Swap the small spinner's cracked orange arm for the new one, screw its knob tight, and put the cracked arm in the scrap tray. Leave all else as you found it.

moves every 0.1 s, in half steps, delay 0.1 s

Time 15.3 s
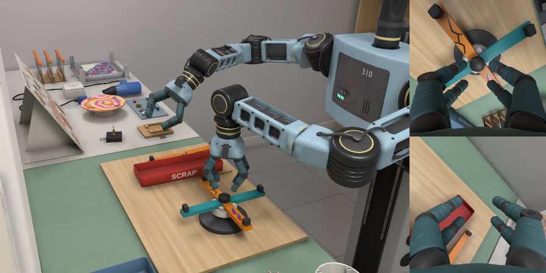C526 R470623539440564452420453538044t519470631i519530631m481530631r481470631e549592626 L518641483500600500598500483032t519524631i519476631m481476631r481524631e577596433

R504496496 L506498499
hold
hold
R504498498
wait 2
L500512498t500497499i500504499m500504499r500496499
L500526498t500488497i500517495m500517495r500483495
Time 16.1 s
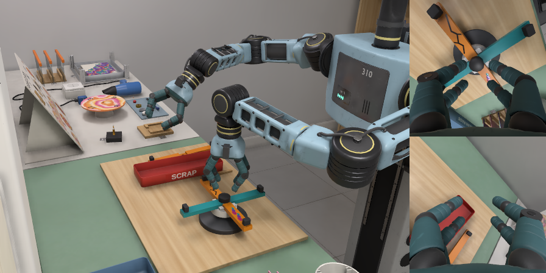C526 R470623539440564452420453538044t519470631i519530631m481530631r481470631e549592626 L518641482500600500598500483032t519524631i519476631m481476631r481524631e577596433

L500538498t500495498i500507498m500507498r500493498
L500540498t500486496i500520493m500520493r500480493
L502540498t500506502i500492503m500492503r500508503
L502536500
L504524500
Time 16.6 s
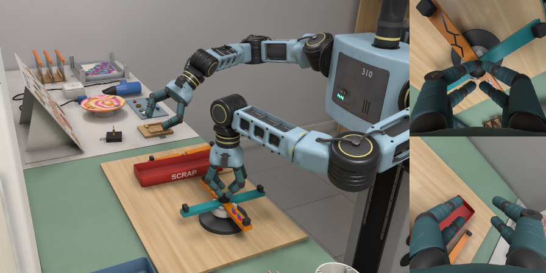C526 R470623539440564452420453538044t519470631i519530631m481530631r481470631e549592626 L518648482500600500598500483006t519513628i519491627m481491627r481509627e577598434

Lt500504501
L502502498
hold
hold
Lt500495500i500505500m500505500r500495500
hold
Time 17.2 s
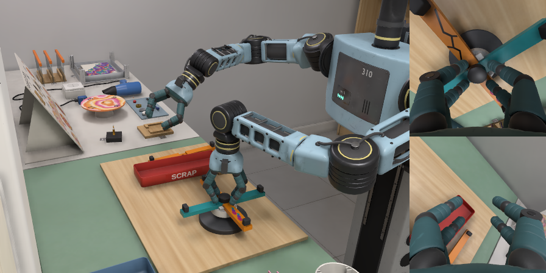C526 R470623539440564452420453538044t519470631i519530631m481530631r481470631e549592626 L518651482500600500598500483028t519522631i519478631m481478631r481522631e578600434

L500500498t500495500i500505500m500505500r500495500
Lt500495500i500505500m500505500r500495500
Lt500495500i500505500m500505500r500495500
Lt500498499i500503499m500503499r500497499
Lt500495498i500509497m500509497r500491497
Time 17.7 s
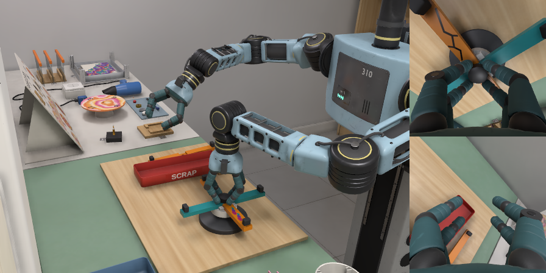C526 R470623539440564452420453538044t519470631i519530631m481530631r481470631e549592626 L518651482500600500598500483014t519515631i519485631m481485631r481515631e577599434

Lt500494497i500511496m500510496r500490496
L502498500500490500500t500495498i500508497m500507497r500493497
L504498500500474500500t500494498i500508497m500505498r500494498
L504498498500452500500t500493498i500510496m500507497r500493497
L504498498500428500500t500493497i500511495m500509496r500491496
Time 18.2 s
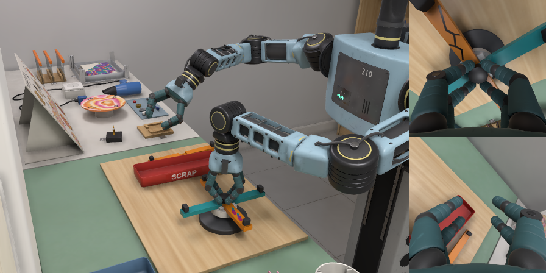C526 R470623538440564452420453538044t519470631i519530631m481530631r481470631e549592626 L518652482500600500600500491009t519513630i519488630m481490630r481510630e577600434

L502498498500402500500
L502496500500380500500t500493497i500511495m500510495r500492496e503518510
L502496498500366500500t499492497i500512494m500512495r500490495
L502496500500360500500t499491496i500513493m500513494r500488494
L502496500500356500500t499493498i500511495m500510496r500490496
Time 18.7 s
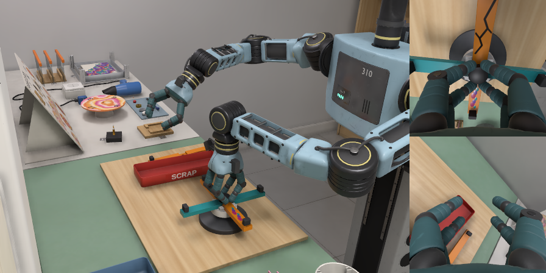C526 R470623538440564452420453538044t519470631i519530631m481530631r481470631e550592626 L518652482500600500579500561005t519511629i519490629m481492629r481509629e578602435

L502496500500356500500t499492497i500513494m500510495r500488494
L502496500500356500500i500514493m500511494r500487493
L502496500498356500500e503522514
L502496500498356500500
L502496500498356500500
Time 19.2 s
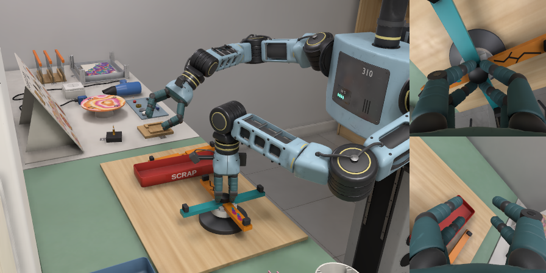C526 R470623538440564452420453538044t519470631i519530631m481530631r481470631e550592626 L518652482501600500488500599004t519510629i519490629m481492628r481509629e579606437

L500496498498358500500
L500496498498358500500e501510508
Re496496498 L500496498500356500500
L500496498500356500500e500500502
L500496498500356500500
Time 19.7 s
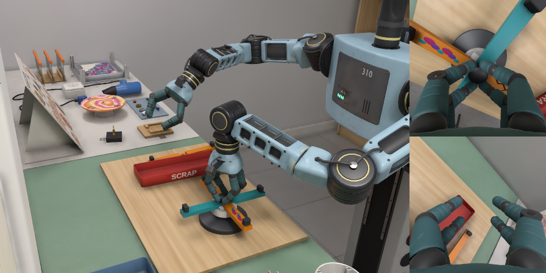C526 R470623539440564452420453538044t519470631i519530631m481530631r481470631e549592626 L518651483500600500409500542004t519510629i519490629m481492628r481509629e580610439

L500496498498356500500e498496502
L502496496498356500500e498498502
L502496496498356500500
L502496496500358500500e496494500
L502496496500358500500
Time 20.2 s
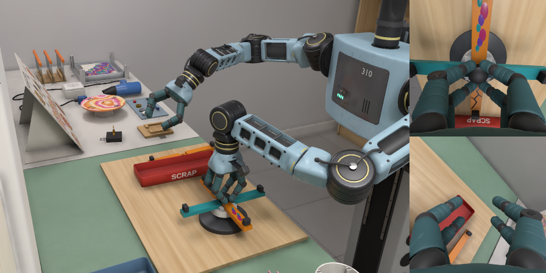C526 R470623539440564452420453538044t519470631i519530631m481530631r481470631e549591626 L518651483500600500417500444004t519510629i519490630m481492628r481509629e580610439

L502496496500358500500e498494498
L502496496500356500500
L502496496500356500500
L504496496500356500500
L504496498500380500500
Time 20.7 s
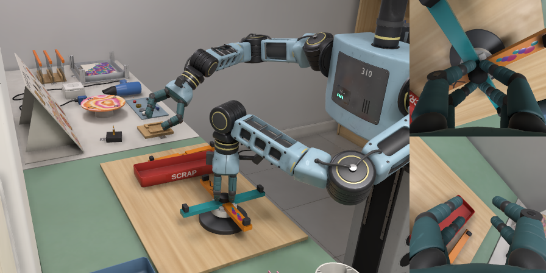C526 R470623539440564452420453538044t519470631i519530631m481530631r481470631e549591626 L518651483500600500505500400004t520510629i519490630m481492628r481508629e580611439

L504496498500424500500r500488495
hold
hold
hold
hold
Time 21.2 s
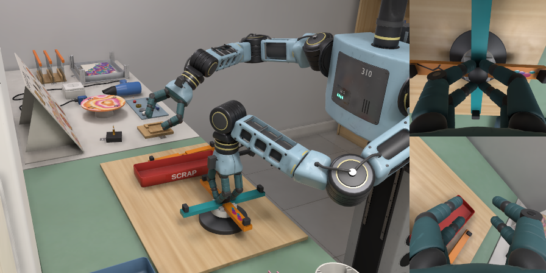C526 R470623539440564452420453538044t519470631i519530631m481530631r481470631e549591626 L518651482500600500547500412004t520510629i519490630m481492628r481508629e581614441

L504496498500506500500t499495498i500511495m500508497r500491496
L504496498500510500500t500498500i500504499m500503499r500497499
L504496498500518500500t500501500i500499500m500499500r500501500
L504496498500528500500t500503500i500497500m500497500r500503500
L504496498500560500500t499506500i500496500m500495500r500505500
L504496498500594500500t499509501i500493500m500491501r500509501
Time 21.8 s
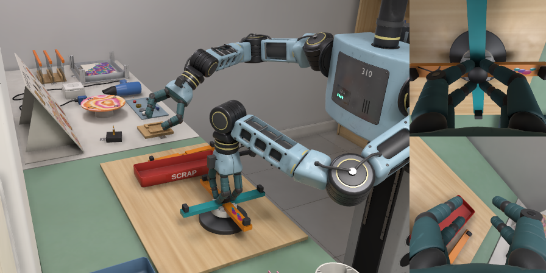C526 R470623538440564452420453538044t519470631i519530631m481530631r481470631e549591626 L518651482500600500540500408008t520511630i519487630m481491629r481510630e580613441

L504498498500620500500t499510501i500493500m500489502r500511501
L504498498500632500500t499506501i500494500m500488502r500508501
L502498498502634500500t499502501i500497501m500493502r500504501
L502498498502636500500i500500501m500498501
L502498498502636500500m500501500
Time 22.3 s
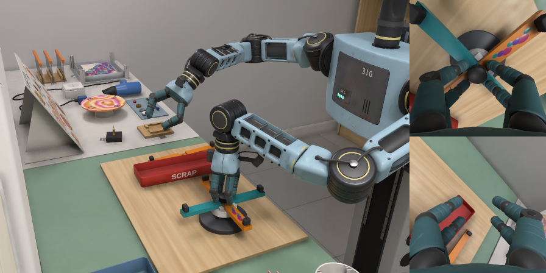C526 R470623539440564452420453538044t519470631i519530631m481530631r481470631e549591626 L518651482500600500463500407027t519521631i519479631m481478631r481521631e579608438

L502500500500636500500i500501500m500502500
L502498500500636502500
L502498500502636502500
L502498498502636500500
L502500498500636500500
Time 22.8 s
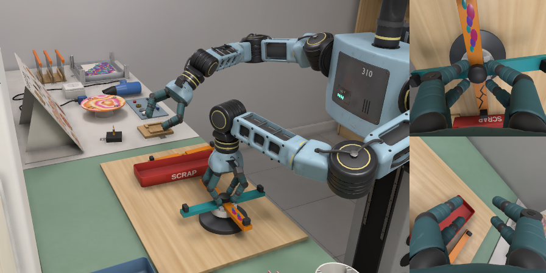C526 R470623539440564452420453538044t519470631i519530631m481530631r481470631e549591626 L518651483500600500402500479025t518521631i519480631m481479631r481521631e578604436

L502498498500636500500
L504498498500636500500
L504498498502636500500
L504498498502636500500
L502498498502636500500e498492498
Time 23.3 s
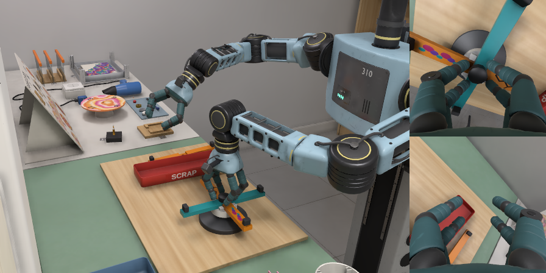C526 R470623539440564452420453538044t519470631i519530631m481530631r481470631e549591626 L518651482500600500428501569025t518521631i519480631m481479631r481521631e577599434

L502498498502634500500
L502500498502634502500
L502500498502636502500
L502498498502636500500
L502498500500636500500
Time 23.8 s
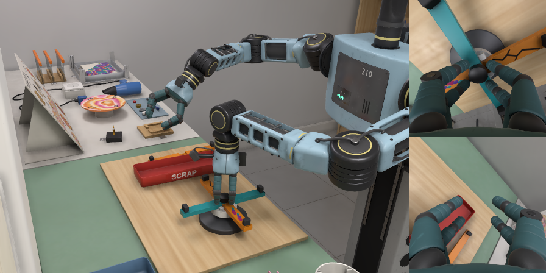C526 R470623539440564452420453538044t519470631i519530631m481530631r481470631e549591626 L518651482500600500516500599025t518521631i519480631m481479631r481521631e577597433

L502498500500636500500
L502498500500636500500
L504500498502636500500
L502498498502636500500
L502498498502636500500
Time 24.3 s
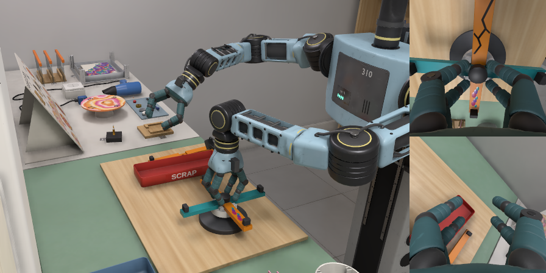C526 R470623539440564452420453538044t519470631i519530631m481530631r481470631e549591626 L518651482500600500591500542025t518521631i519480631m481479631r481521631e576594433

L502498498500628500500
L502498498500592500500
L504500500500550500500
hold
hold
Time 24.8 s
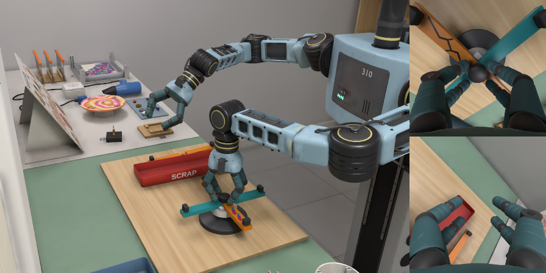C526 R470623539440564452420453538044t519470631i519530631m481530631r481470631e549591626 L518651482500600500594500466025t518521631i519480631m481479631r481521631e576592433

L502498498
hold
Lt500495500i500505500m500505500r500495500
L502500498
Lt500494500i500505500m500505500r500495500
Lt500495500i500505500m500505500r500495500
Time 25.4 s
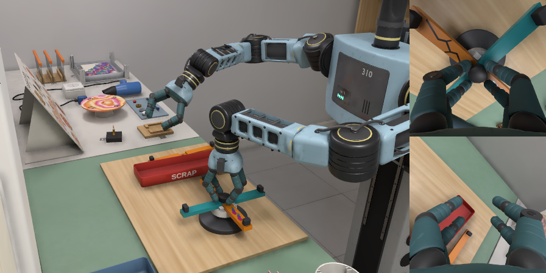C526 R470623539440564452420453538044t519470631i519530631m481530631r481470631e549591626 L518651482500600500594500465017t518517631i519483631m481483631r481518631e576592433

Lt500499500i500501500m500501500r500499500
Lt500496498i500506498m500506498r500494498
Lt500493497i500511496m500510496r500490496
Lt500494498i500509497m500508497r500492497
L502498498500478500500t500494498i500509497m500507498r500493498
L502498498500436500500t500493497i500510495m500507497r500493497
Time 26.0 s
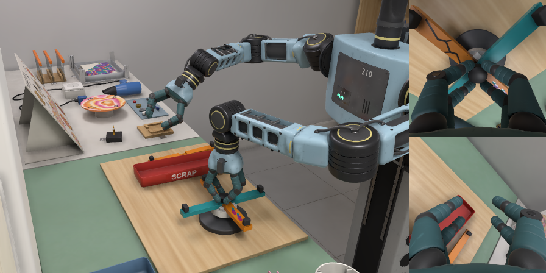C526 R470623539440564452420453538044t519470631i519530631m481530631r481470631e549591626 L518651482500600500594500465010t518513631i519487631m481489630r481511630e576592433

L502498498500396500500t500492497i500512495m500510496r500490496
L502498498500372502500r500491496
L502498498500364502500t500491497i500513494m500511495r500489495e504518502
L502498498500362500500t500490496i500515493m500513494r500487494
L502498498500362500500t500489495i500516492m500514493r500485493
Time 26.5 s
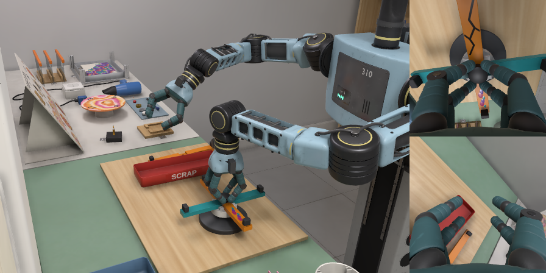C526 R470623538440564452420453538044t519470631i519530631m481530631r481470631e549591626 L518651482500600500592500539007t519512630i519489630m481491629r481510629e576594433

L502496498500362500500
L502496500498362500500t499490496
L502496500498362500500t499491496
L502496500498362500500
L502496498500362502500
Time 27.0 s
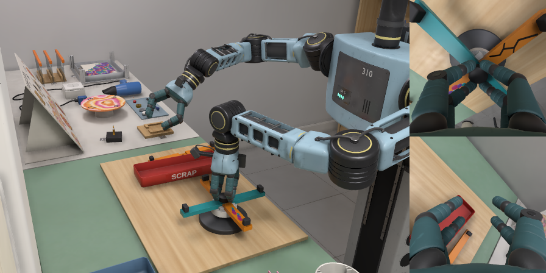C526 R470623538440564452420453538044t519470631i519530631m481530631r481470631e549591626 L518651482501600500518500598005t519510629i519490630m481491629r481510629e577597433

L502496498500362502500
L500496498500362500500
L500496498498362500500
L500496498498362500500e501518510
L500496498498362500500
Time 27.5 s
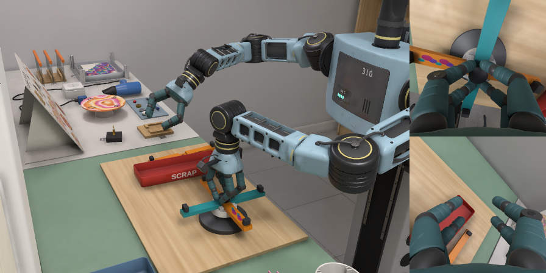C526 R470623539440564452420453538044t519470631i519530631m481530631r481470631e549591626 L518651482500600500428500569005t519510629i519490630m481491629r481510629e577599434

L500496498500360500500
L500496498500360500500
L500496498500362500500
L502496496498362500500
L502496496498362500500
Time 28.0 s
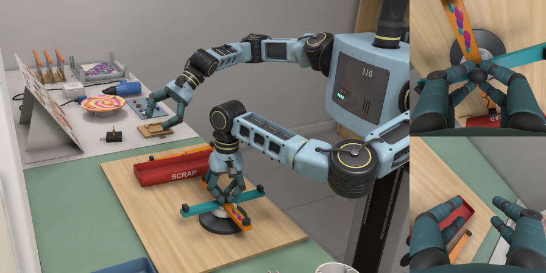C526 R470623539440564452420453538044t519470631i519530631m481530631r481470631e549591626 L518651483500600501403500478005t519510629i519489630m481491629r481509629e578603435

L502496496498362500500e503522514
L502496496500362500500
L502496496500362500500
L502496496500362500500
L502496498498362500500t499492497i501516493m501515493r501486493
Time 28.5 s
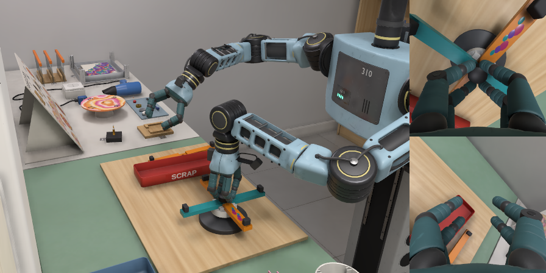C526 R470623539440564452420453538044t519470631i519530631m481530631r481470631e549591626 L518651483500600501465500406005t519510629i519489630m481491629r481509629e579608437

L502496498498362500500
L502496498500384500500
L502496498500426500500
hold
Lt499494497i501513494m501511494r501489494
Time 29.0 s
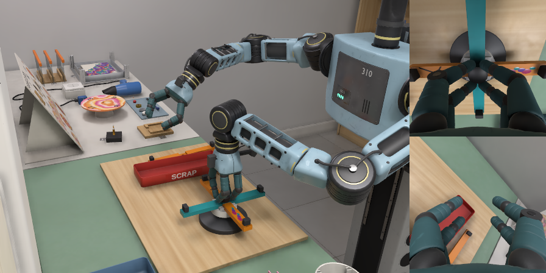C526 R470623539440564452420453538044t519470631i519530631m481530631r481470631e549591626 L518651482500600500543500410005t519510630i519489630m481491629r481509629e580612440

Lt499495498i501511495m501510495r501491495
Lt499494497i501513494m501511494r501489494
Lt499494498i501511495m501510496r501491496
L504498496500506500500t500498500i500504499m500503499r500497499
L504498496500510500500t500501500i500499500m500499500r500501500
L504498498500516500500t500503500i500497500m500497500r500503500
L502498498500526500500t500505500i500496500m500495500r500505500
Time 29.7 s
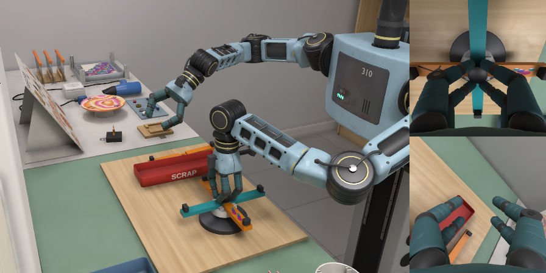C526 R470623539440564452420453538044t519470631i519530631m481530631r481470631e549591626 L518651482500600500542500409008t520511630i519487631m481490630r481510629e580611440

L502498498500558500500t499509501i500493500m500491501r500508501
L504498498502594500500t499509501i500493500m500490501r500510502
L504498500502620500500t499505501i500494500m500492501r500507502
L502498500502630500500i500498500m500497501r500503501
L502498498500634500500r500501500e495482493
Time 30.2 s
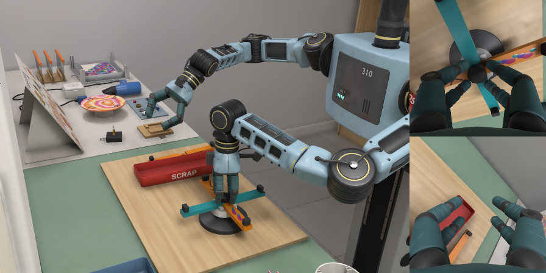C526 R470623538440564452420453538044t519470631i519530631m481530631r481470631e549591626 L518651482500600500497500400026t519521631i519479631m481480631r481520631e579609438

L502498498500636500500
L504500498500636500500
L502498498502636502500
L502500498502636500500
L502498498502636502500
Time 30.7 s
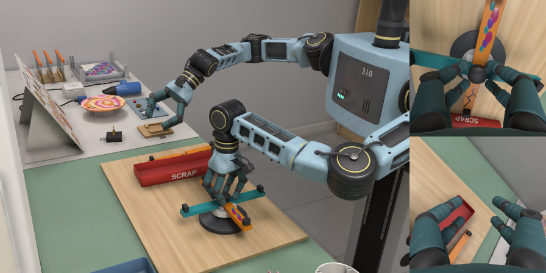C526 R470623539440564452420453538044t519470631i519530631m481530631r481470631e549591626 L518651482500600500416500445026t518521631i519479631m481479631r481520631e578605436

L502498498500634500500
L504498500500634500500
L502498500500636500500
L502498500502636500500
L502498498502636500500
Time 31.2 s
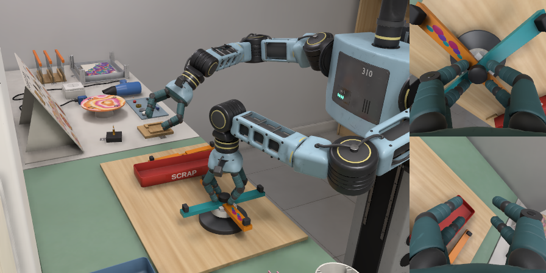C526 R470623539440564452420453538044t519470631i519530631m481530631r481470631e549591626 L518651482500600500408501538026t518521631i519479631m481479631r481521631e577601435

L504498498502636500500
L504500498502636502500
L502500498502636502500e498492498
L502498498502634502500
L502498498500634500500
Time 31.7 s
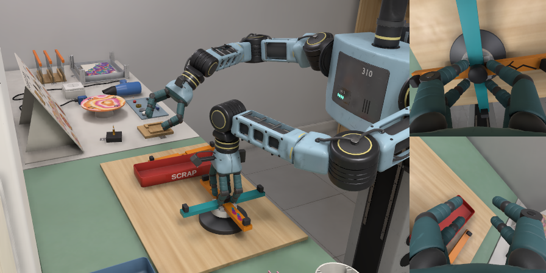C526 R470623539440564452420453538044t519470631i519530631m481530631r481470631e549591626 L518651482500600500480500598026t518521631i519479631m481479631r481521631e577597433

L502498498500636500500
L502500498500636500500
L502498498502636500500
L504498498502636500500
L502498498502636500500
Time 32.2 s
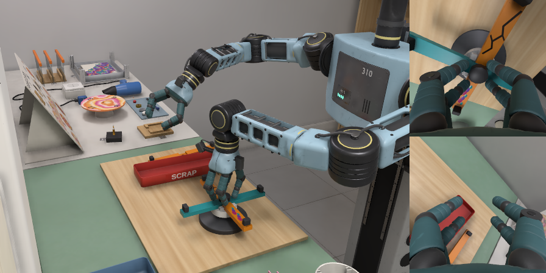C526 R470623539440564452420453538044t519470631i519530631m481530631r481470631e549591626 L518651482500600500569500572026t518521631i519479631m481479631r481521631e577595433

L502498500500636500500
L502500500500634500500
L502500500500628500500
L502498498502592500500
hold
